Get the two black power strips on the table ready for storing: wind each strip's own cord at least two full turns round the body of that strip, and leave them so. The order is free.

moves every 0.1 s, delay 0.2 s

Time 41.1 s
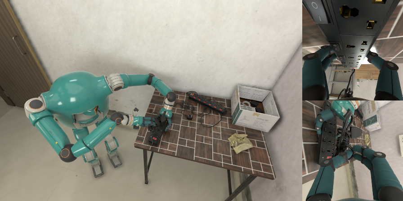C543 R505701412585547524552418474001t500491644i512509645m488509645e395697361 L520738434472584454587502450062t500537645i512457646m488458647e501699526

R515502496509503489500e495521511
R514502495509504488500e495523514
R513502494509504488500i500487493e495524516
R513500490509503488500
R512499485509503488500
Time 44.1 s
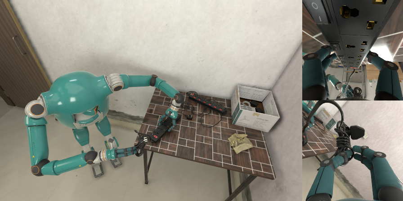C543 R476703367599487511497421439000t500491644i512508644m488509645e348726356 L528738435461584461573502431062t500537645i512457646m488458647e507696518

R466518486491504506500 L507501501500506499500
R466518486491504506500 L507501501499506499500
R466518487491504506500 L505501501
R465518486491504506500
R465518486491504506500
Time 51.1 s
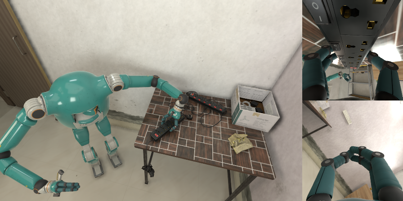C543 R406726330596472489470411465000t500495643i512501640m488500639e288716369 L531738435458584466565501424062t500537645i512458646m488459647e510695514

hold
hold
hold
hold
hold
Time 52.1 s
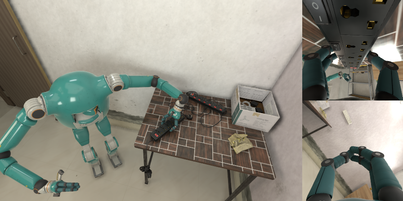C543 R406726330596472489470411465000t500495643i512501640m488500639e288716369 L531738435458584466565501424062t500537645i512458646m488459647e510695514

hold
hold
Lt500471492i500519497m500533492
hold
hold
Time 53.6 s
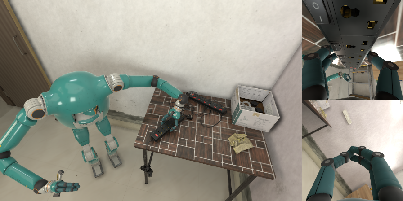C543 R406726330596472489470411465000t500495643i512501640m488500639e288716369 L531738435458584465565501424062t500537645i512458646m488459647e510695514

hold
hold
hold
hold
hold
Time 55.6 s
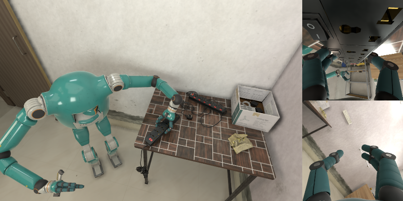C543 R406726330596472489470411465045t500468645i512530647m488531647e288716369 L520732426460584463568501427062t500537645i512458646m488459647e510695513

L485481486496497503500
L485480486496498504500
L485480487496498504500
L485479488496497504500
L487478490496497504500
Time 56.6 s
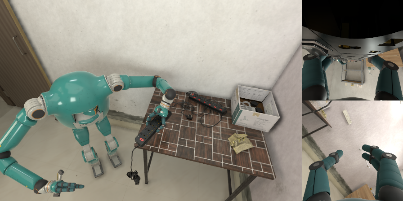C543 R406726330596472489470411465046t500467645i512531647m488531647e288716369 L505709413455574450575501434062t500537645i512458645m488459647e512692510

L496468499496498504500
L496467499496499504500
L497467500496499503500
L497467500495499503500
L496467499495499503500
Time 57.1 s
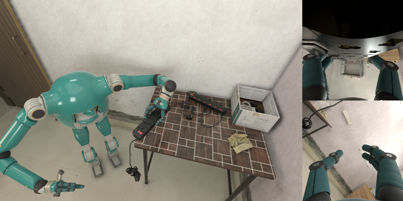C543 R406726330596472489470411465046t500467645i512531647m488531647e288716369 L503691412452568445576501435062t500537645i512458645m488459647e514687508

L497468499496499503500e503488498
L497467499496499504500
L496467499496499504500
L496468499496499503500
L497471500497499503500
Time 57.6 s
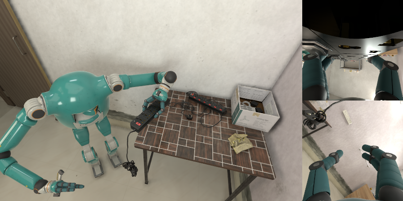C543 R406726330596472489470411465046t500467645i512531647m488531647e288716369 L501674412450562439578501437062t500537645i512458645m488459647e516682506

L498473500497499502500
L499475500
L499478500498500501500
L500481500
L500482500
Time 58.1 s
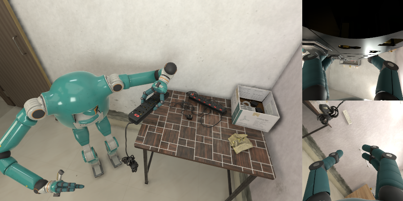C543 R406726330596472489470411465046t500467645i512531647m488531647e288716369 L500659411450559436579500438062t500537645i512458645m488459647e518675504

L500482500
L500483500
L500489501e499490501
hold
hold
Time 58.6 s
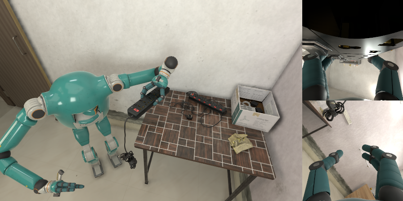C543 R406726330596472489470411465046t500467645i512531647m488531647e288716369 L500650411449558436579500438062t500537645i512458645m488459647e518667502

hold
L500499500499500501500
hold
hold
hold
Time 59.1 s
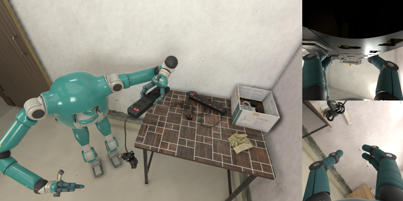C543 R406726330596472489470411465046t500467645i512531647m488531647e288716369 L500650411449558436579501438062t500537645i512458645m488459647e518666502

hold
hold
hold
hold
hold
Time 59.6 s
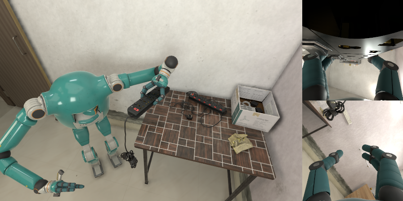C543 R406726330596472489470411465046t500467645i512531647m488531647e288716369 L500650411449558436579501438062t500537645i512458645m488459647e518666502

hold
R511509513499495501500
R523518526497491502500
R527520531496489502500 L500499500
R526520531496489502500
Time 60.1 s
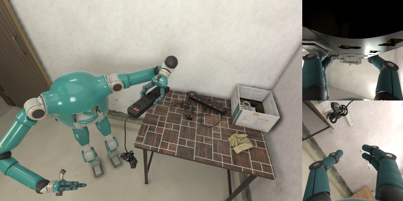C543 R409729334596473494473410465047t500467645i512531647m488531647e289716368 L500649412449558436579501438062t500537645i512458645m488459647e518666502

R525520531497489503500
R525521531497488503500
R526521532496488503500
R527521532496489503500
R526520531496489503500
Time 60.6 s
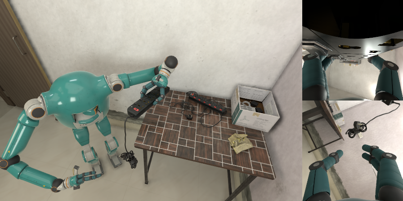C543 R424741352596478517484407467047t500467645i512531647m488531647e302722363 L500650411449558436579501438062t500537645i512458645m488459647e518666502

R524519529497489502500
R515511517498493502500
R505504506
hold
hold
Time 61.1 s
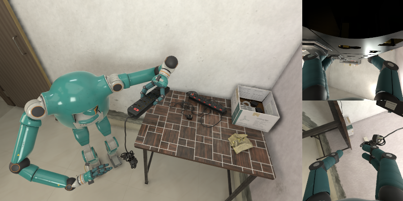C543 R435750366592482534493405470047t500467645i512531647m488531647e316726359 L500650411449558436579501438062t500537645i512458645m488459647e518666502

hold
R500499500
hold
hold
R506491503497503499500
R513483506494507498500
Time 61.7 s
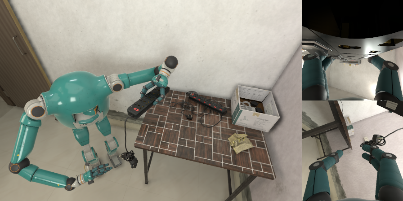C543 R435750366593483534493405470047t500467645i512531647m488531647e316726359 L500650411449558436579501438062t500537645i512458645m488459647e518666502

R516480508493508497500
R515480508493507498500
R515479508493507498500
R513481507493507498500
R507489504496505499500
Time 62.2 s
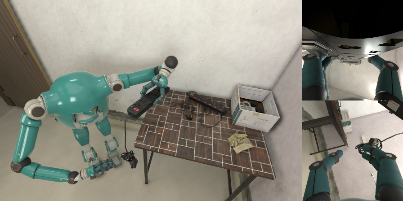C543 R442741368595483526488403480047t500467645i512531647m488531647e316728362 L500650411449558436579501438062t500537645i512458645m488459647e518666502

hold
hold
R500500500
R500500500499500499500t500504500i500496500m500496500
R499500498494504497500t500505500i500495500m500495500 L500498500i500518498
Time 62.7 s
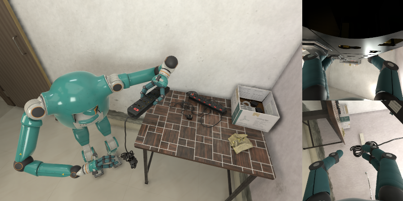C543 R446736370596483520485402488047t500467645i512531647m488531647e316731364 L500650411449558436579501438062t500537645i512458645m488459647e518666502

R497500497489508494500t500505500i500495500m500495500 L500497500
R496499497487509492500t500505500i500495500m500495500 L500495501
R496499496486509492500t500505500i500496500m500495500 L500493501
R497499495486510493500t500507499i500495499m500495499 L499492500
R497499496486510492500t500502500i500498500m500498500 L498491499
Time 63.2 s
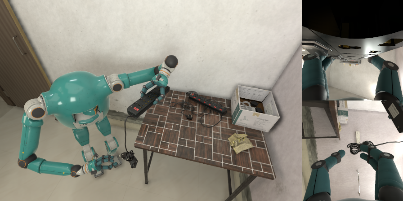C543 R444736368596477513476403506035t500474645i512525647m488525647e316736371 L500648412449558436579501438062t500537645i512458645m488459647e518665502

R497499496486509492500t500506498i500495499m500495499 L496490499
R497499496487509493500t500499500i500500501m500500501 L494489499
R497499496487510492500m500501500 L492489498
R497500496487510492500t500497501 L490489498
R497500496486509493500i500501500m500501500 L488489498
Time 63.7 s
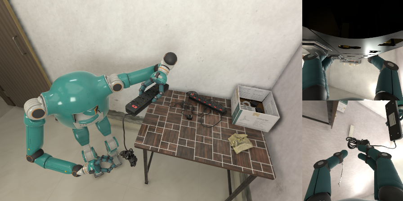C543 R443735366594465504466413537025t500479644i512521646m488521646e317743384 L498644411449558436579501438062t500537645i512458645m488459647e518661502

R497499496486509493500 L487488497
R497499496487509492500 L487488496
R497499495487509492500 L486489497
R498499495486510493500 L485491497
R498499496487510493500 L485492496
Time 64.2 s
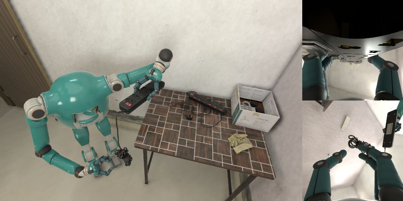C543 R441734363588452498464432564029t500477645i512522647m488523647e323748395 L491638409449558436579501438062t500537645i512458645m488459647e517655501

R497499496487509492500 L485493496
R497499495486509492500 L485493496
R498499495486509492500 L485495496
R498499496487509492500 L486497496
R497499495487509493500 L487498497
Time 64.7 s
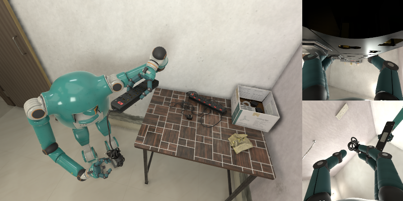C543 R440733361580439498470457585029t500477645i512522647m488523647e331751401 L482634407449558436579501438062t500537645i512458645m488459647e515650501

R497499495486510493500 L487499497
R498499495486510492500 L488499497
R498499495487509492500 L490499498
R498498495487509493500 L491498498
R498498496487509493500 L493498498
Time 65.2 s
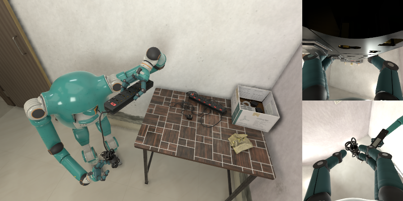C543 R438733358570428502482485597029t500477645i512522647m488523647e340751401 L475634405449558436579501438062t500537645i512458645m488459647e514646500

R499499497492505495500 L495499499
L497499500
R500500500500500500500 L499499500
hold
hold
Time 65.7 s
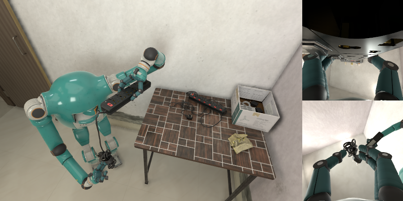C543 R437732357564423506491500600029t500477645i512522647m488523647e346750398 L472634404449558436579501438062t500537645i512458645m488459647e514645500

hold
hold
hold
R506493501
R513487503
R516485503
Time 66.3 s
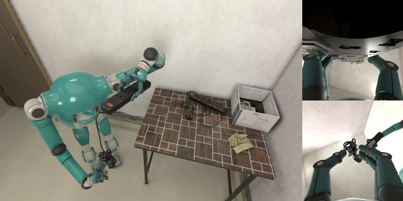C543 R437732357564424506491500600029t500477645i512522647m488523647e346750398 L472634404449558436579501438062t500537645i512458645m488459647e514645500

R514487503
R509492502
R503497501
hold
hold
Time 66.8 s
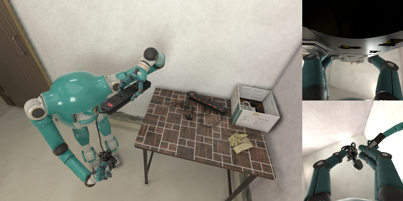C543 R444726358564424506491500600029t500477645i512522647m488523647e349750398 L472634404449558436579501438062t500537645i512458645m488459647e514645500

R505494501
R511488502
R513485503
R512487503
R508492502
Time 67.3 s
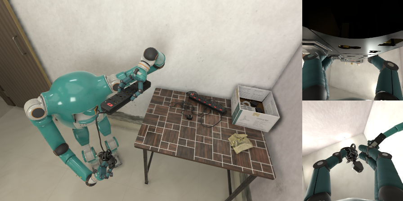C543 R446723358564423506491500600029t500477645i512522647m488523647e351749398 L472634404449558436579501438062t500537645i512458645m488459647e514645500

hold
hold
hold
Ri500499500m500499500
Rt500504500i500495500m500495500
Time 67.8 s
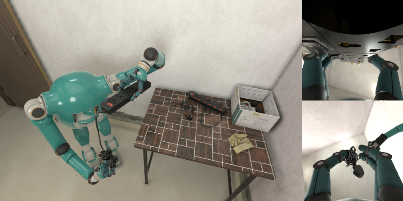C543 R450719359564424506491500600029t500477645i512522647m488523647e353749398 L472634404449558436579501438062t500537645i512458645m488459647e514645500

hold
Rt500504500i500495500m500495500
Rt500504500i500495500m500495500
Rt500504500i500495500m500495500
Rt500504500i500495500m500495500
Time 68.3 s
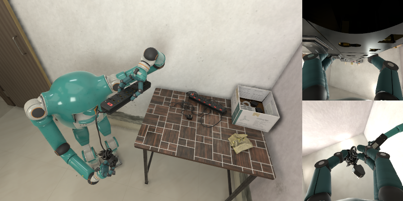C543 R450719359564424506491500600021t500480645i512518647m488518647e353749398 L472634404449558436579501438062t500537645i512458646m488459647e514645500

Rt500505500i500495500m500494500
Rt500505500i500495500m500494499
Rt500506500i500494500m500493499
Rt500506500i500494500m500493499
Rt500506499i500494499m500493499
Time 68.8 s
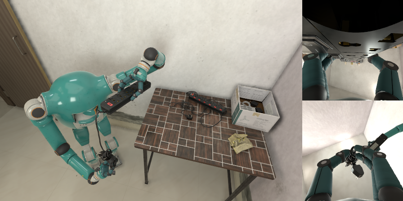C543 R450719359564424506491500600011t500485646i512511647m488514648e353749398 L472634404449558436579501438062t500537645i512458646m488459647e514645500

Rt500507499i500494500m500492499
Rt500503499i500494500m500497499
Ri500496499m500495498
Rt500516493i500490495m500486494
Rt500526487i500483490m500478490
